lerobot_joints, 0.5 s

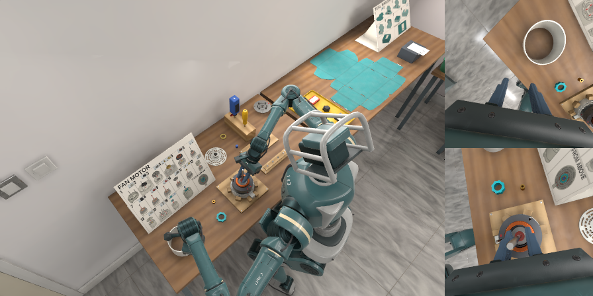R joints 93 31 -100 125 -104 57 24, 350 18 893, 13 43 -89, 96 -27 1, 26. L joints 122 93 -110 122 -85 101 -128, 320 414 961, 0 0 -100, 39 -92 0, 43. Torso joints 338. Base. Camera -11 625 2147, 35 -46 -82, -83 -56 -4
{"right_j1.pos": 92.6, "right_j2.pos": 30.7, "right_j3.pos": -99.7, "right_j4.pos": 125.1, "right_j5.pos": -104.1, "right_j6.pos": 57.0, "right_j7.pos": 23.8, "right_grip.pos": 24, "left_j1.pos": 121.9, "left_j2.pos": 93.3, "left_j3.pos": -109.6, "left_j4.pos": 121.7, "left_j5.pos": -85.0, "left_j6.pos": 101.4, "left_j7.pos": -128.0, "left_grip.pos": 39, "t1.pos": 338.2, "forward.pos": 0.0, "left.pos": 0.0, "turn_left.pos": 0.0}

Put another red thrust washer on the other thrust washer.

{"right_j1.pos": 103.4, "right_j2.pos": 34.7, "right_j3.pos": -89.2, "right_j4.pos": 124.8, "right_j5.pos": -84.1, "right_j6.pos": 64.8, "right_j7.pos": 16.9, "right_grip.pos": 30, "left_j1.pos": 122.0, "left_j2.pos": 93.2, "left_j3.pos": -109.5, "left_j4.pos": 121.7, "left_j5.pos": -84.9, "left_j6.pos": 101.6, "left_j7.pos": -127.8, "left_grip.pos": 39, "t1.pos": 337.3, "forward.pos": -0.1, "left.pos": 0.0, "turn_left.pos": 0.0}
